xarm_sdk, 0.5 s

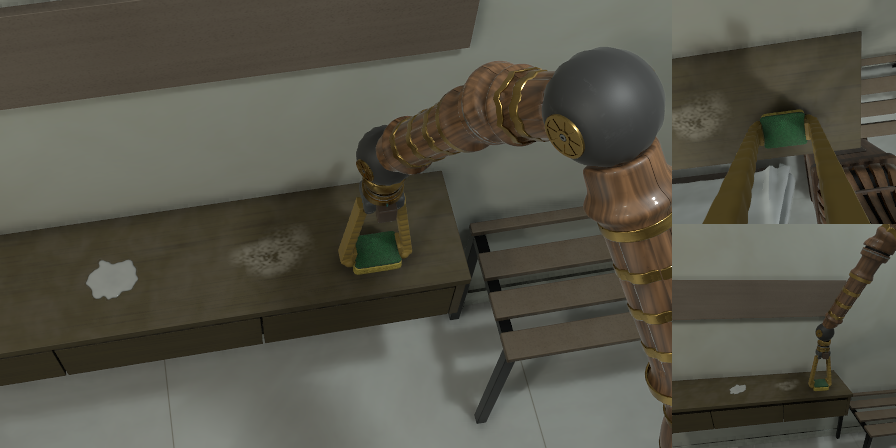R 681 347 27, 0 0 -100, -3 -100 0, 82. Camera -143 636 1686, 47 -12 -87, -21 -98 2
arm.set_servo_cartesian([681.5, 347.2, 26.6, 180.0, 0.1, -1.6])
arm.set_gripper_position(495)

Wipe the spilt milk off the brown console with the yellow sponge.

arm.set_servo_cartesian([681.8, 360.0, 43.8, 180.0, 0.1, -1.6])
arm.set_gripper_position(487)
